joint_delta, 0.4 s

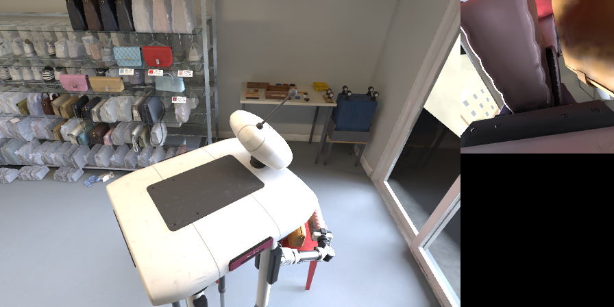R joints -14 10 34 65 86 -70 -102, 787 77 658, 61 79 -7, -79 61 8, 57. Torso joints 680. Base. Camera -259 -480 1969, 45 67 -59, 83 -55 1

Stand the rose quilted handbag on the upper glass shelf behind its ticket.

R496483499547506498532490 B500500500
